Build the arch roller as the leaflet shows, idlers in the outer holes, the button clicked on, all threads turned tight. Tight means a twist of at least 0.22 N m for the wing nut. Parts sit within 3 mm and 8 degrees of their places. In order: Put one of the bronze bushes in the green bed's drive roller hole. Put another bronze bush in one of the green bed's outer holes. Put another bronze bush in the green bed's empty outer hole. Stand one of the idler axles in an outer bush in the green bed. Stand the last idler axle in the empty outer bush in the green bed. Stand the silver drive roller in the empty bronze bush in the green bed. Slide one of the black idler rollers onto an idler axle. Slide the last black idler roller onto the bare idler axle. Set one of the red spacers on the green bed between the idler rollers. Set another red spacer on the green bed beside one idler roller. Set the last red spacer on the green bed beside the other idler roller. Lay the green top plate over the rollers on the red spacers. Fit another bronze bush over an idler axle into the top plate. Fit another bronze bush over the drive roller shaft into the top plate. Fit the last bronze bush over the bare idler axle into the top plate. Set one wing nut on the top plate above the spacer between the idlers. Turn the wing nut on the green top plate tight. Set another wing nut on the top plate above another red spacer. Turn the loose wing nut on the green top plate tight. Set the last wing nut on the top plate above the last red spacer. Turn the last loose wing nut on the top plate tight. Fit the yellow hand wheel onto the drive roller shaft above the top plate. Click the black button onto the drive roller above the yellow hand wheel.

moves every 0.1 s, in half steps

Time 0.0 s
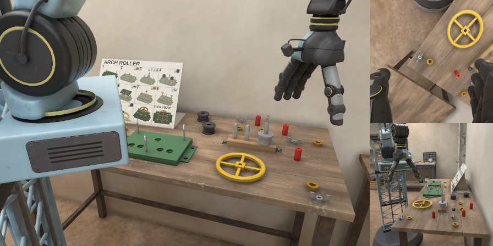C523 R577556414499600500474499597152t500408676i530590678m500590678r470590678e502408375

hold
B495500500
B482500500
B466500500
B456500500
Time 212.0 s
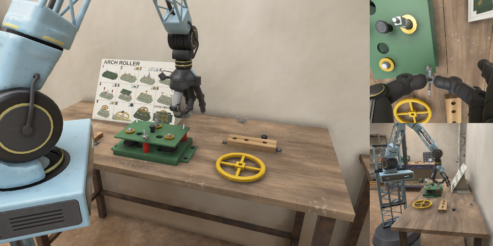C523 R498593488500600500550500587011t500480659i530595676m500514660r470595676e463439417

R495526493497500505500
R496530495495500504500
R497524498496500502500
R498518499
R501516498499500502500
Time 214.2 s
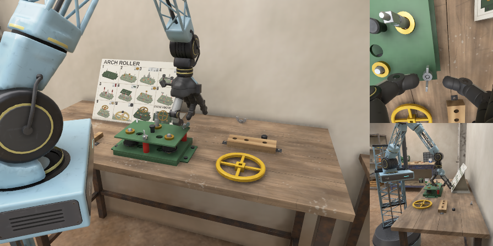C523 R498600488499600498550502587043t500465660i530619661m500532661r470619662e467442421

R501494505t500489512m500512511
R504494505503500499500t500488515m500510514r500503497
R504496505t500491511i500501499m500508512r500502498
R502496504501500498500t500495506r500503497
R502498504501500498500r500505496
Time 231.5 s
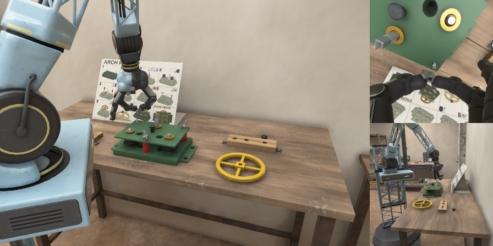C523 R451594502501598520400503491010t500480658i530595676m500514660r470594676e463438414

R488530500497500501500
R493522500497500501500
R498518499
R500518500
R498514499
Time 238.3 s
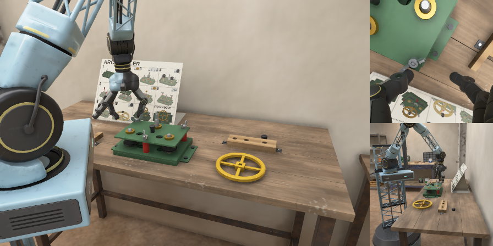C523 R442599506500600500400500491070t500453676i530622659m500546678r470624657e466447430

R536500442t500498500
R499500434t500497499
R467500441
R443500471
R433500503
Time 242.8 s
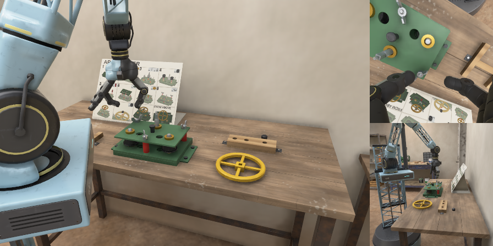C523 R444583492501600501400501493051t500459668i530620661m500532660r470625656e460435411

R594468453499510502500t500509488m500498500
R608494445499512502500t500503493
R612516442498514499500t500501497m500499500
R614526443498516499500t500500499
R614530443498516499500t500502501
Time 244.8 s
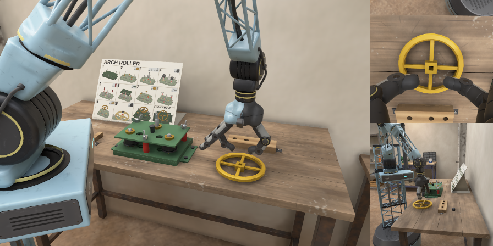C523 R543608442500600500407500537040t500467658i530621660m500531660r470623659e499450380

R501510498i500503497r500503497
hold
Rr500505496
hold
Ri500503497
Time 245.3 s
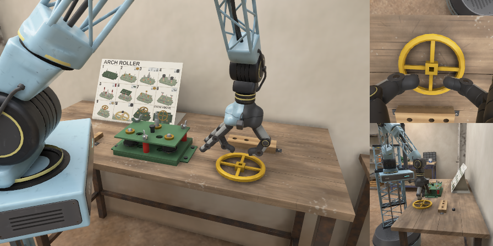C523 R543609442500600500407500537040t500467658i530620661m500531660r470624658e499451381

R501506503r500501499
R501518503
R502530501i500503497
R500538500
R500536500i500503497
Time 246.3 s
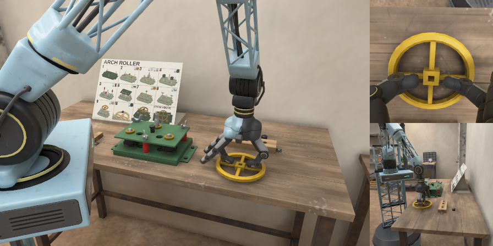C523 R543620443500600500407500537040t500467658i530619662m500531660r470625657e505457385

hold
R500500500502502501500
hold
R501500498500500500500
hold
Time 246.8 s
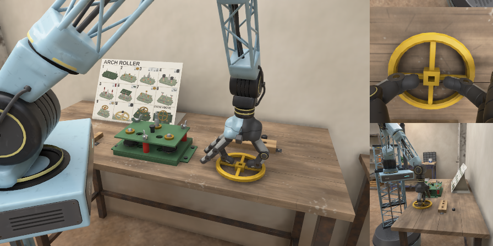C523 R543620443500600500407500538040t500467658i530619662m500531660r470625657e505457385

Rt500502500m500499500
Rt500505500m500495500
Rt500505500
Rt500504500m500495500
Rt500503500m500495500
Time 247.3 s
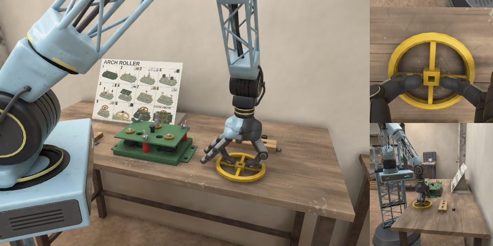C523 R543620443500600500407500538031t500472658i530619662m500526660r470625657e505457385

Rm500495500
Rt500503500m500495500
Rt500503500m500495500
Rt500504500m500499500
Rt500504500m500501500
Rt500501500
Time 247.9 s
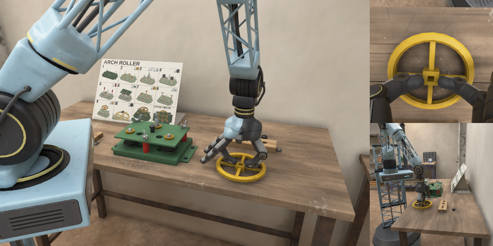C523 R543620443500600500407500538022t500476658i530619662m500522660r470625657e505457385

Rt500504497i500504496m500490496r500498502
Rt500510494i500501499m500479490r500494505
Rt500516490i500497502m500471483r500493506
Ri500495504m500472483r500492506
Rt500518490i500495504m500471483r500492506
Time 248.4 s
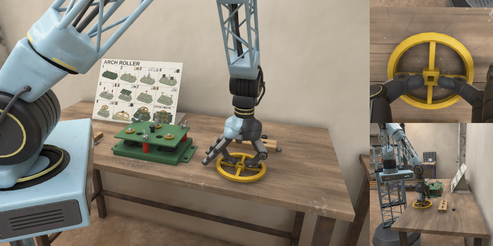C523 R543620443500600500407500538022t500476658i530612668m500521660r470617664e505457385

Ri500497502r500492506
Ri500498501m500471482r500492505
Ri500498501r500492505
R500500500i500497502r500492505
R500494500i500495503r500492505
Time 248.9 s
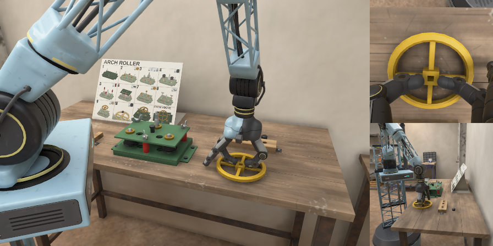C523 R543620443500600500407500538022t500476659i530608670m500520661r470606671e505457385

R500486500i500495503r500492504
R500476500
R497468501t500519488i500497501
R494450503i500497501r500496502
R486434508
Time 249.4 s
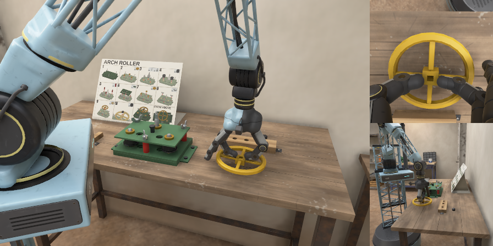C523 R542613443500600500407500538021t500475659i530602673m500520661r470598675e501453383

R471420518i500495502
R455416529
R436420542i500495502
R424430548500498500500
R418444554
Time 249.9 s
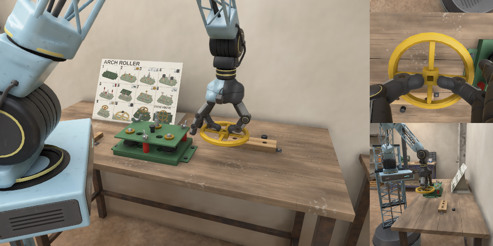C523 R527591453501600500407501537021t500475659i530596676m500520661r470595677e486441382

R412454556499498502500
R409462561
R408466560
R408472560
R408474560502498501500
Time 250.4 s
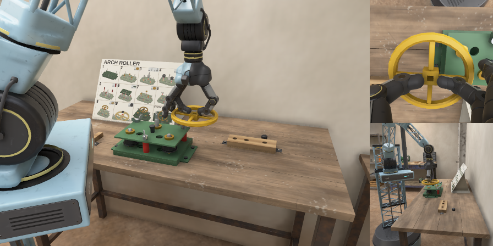C523 R503583468500600500407501536021t500475659i530596676m500520661r470595677e473434389

R407476561
R407476561
R407480561499498502500
R409482561
R418484554502498501500
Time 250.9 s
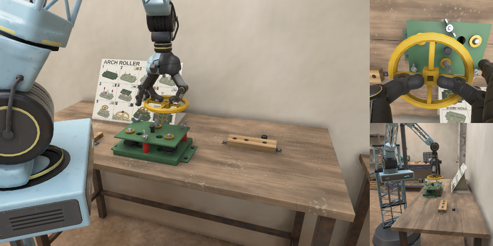C523 R481578483500600499406500535021t500475659i530596676m500520661r470595677e464432397

R430488545
R446496533
R463502525
R480508514
R494508503
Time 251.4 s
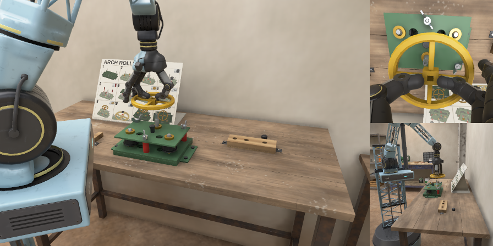C523 R468578491500600500406500535021t500475659i530596676m500520661r470595677e462433403

R500506500
hold
R501498498
hold
hold
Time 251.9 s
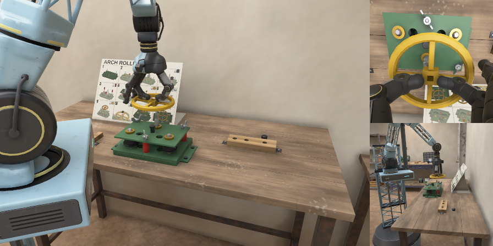C523 R468579491500600500406500534021t500475659i530596676m500520661r470595677e463433403

hold
R507506492499498497500
R511514485498498496500
R512518484498498496500
R509518489499498495500
R504514493
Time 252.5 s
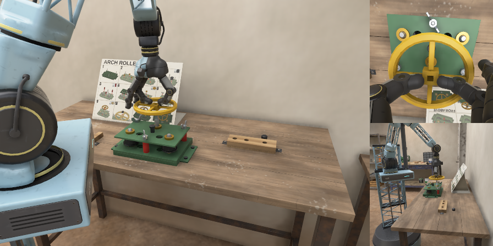C523 R470583488503600499406503533021t500475659i530596676m500520661r470595677e463434404

R501512498
R500512500
R500512500
R498512499
R500512500
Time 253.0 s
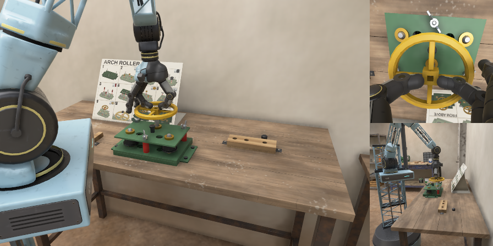C523 R470586488504600499406504533021t500475659i530596676m500520661r470595677e465435407

R500518500i500499501m500473483
R500522500
R500518500
R500510500
hold
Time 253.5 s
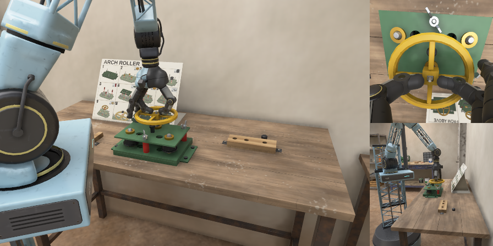C523 R470591488504600499406504533021t500475659i530595676m500520661r470595677e467437410

hold
hold
R501500498t500510494m500485492
Rt500500499m500499500
Rt500499500m500501500
hold
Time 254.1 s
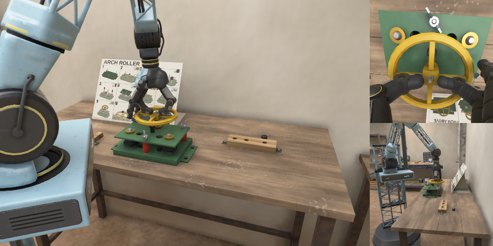C523 R470592488504600499406504533022t500475659i530595677m500520661r470595677e467437410

R500500500t500498500m500501500
Rm500502500
Rt500496500i500512493m500505500r500512493
Rt500494499i500517491m500508499r500517491
Rt500493499i500520487m500508499r500521487
Rt500495499i500516489r500516489
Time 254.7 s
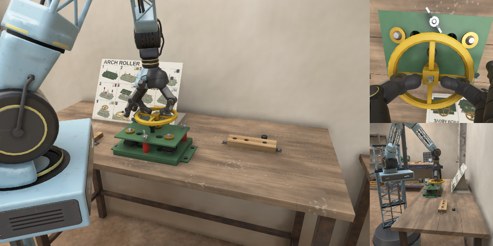C523 R470592488504600499406504533035t500469658i530610668m500527660r470610668e467437410

Rt500498500i500514490r500513490
Rr500509493
Ri500506495r500506495
hold
R501490498
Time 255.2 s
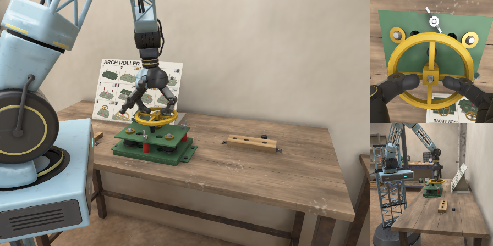C523 R470592488504600499406504533040t500467658i530624658m500530660r470624658e467437410

R503472499
R522462501
R554466503
R591478507499502502500
R615488509
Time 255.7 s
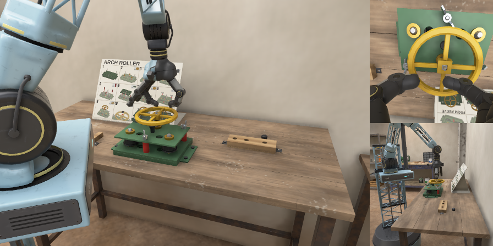C523 R481584489504600499406504533040t500467658i530624657m500530660r470624657e469437405

R628496510499504502500
R633502510502504501500
R633504510502504501500
R633506510500504500500
R635510511501504498500
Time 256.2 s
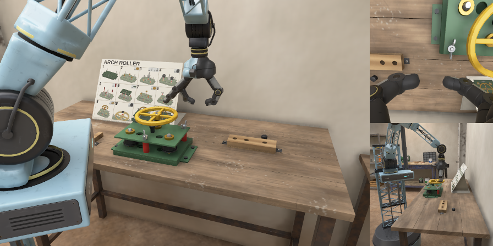C523 R515584492501600499407501536040t500467658i530624657m500530660r470624657e486446404

R635512511501504498500
R633514510501504498500
R633520510501506498500
R630528511
R627536511502504501500
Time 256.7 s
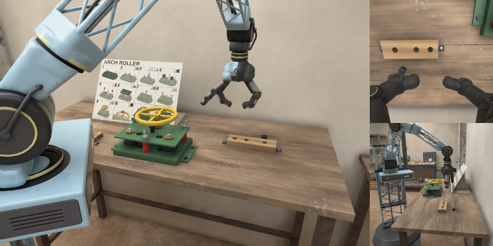C523 R547588495501600499408501539040t500467658i530624657m500530660r470624657e503462407

R621548510502504501500
R611564509501504498500e561588519
R586572508
R557576505501502498500
R530566504
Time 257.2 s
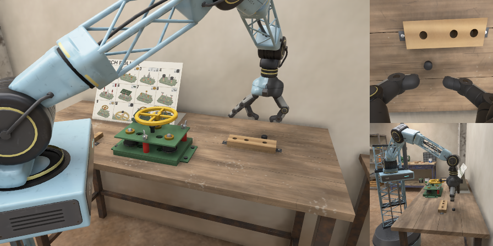C523 R576606497499600499409499542040t500467658i530624657m500530660r470624657e519484412

R512554503
R502536504
R498524503
R497512501
R498504499
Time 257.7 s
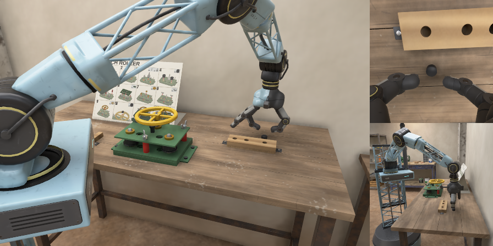C523 R578615498500600500409500542040t500467658i530624657m500530660r470624657e521490414

hold
hold
R498512499t500502500m500499500
R498524499t500504498i500497502m500495498r500497502
R500530500t500501500i500501500m500499500r500501500
R500526500t500503499i500498502m500495499r500498502
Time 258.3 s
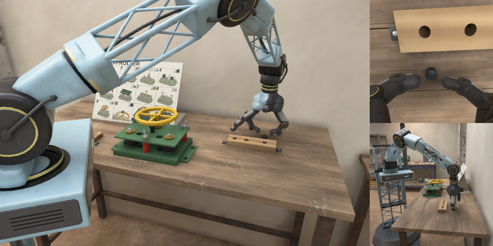C523 R578619498500600500409500542035t500469658i530623658m500528659r470623658e522492415

R498518499t500500501i500502499m500501501r500502498
R500512500r500501499
Rt500499500
R501502498
hold
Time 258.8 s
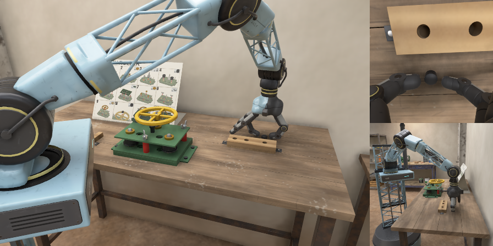C523 R578622498500600500409500542035t500469658i530625657m500528660r470624657e522493415

hold
R500498500t500502500m500498500
Rt500506500m500495500
hold
Rm500495500
Rt500503500m500495500
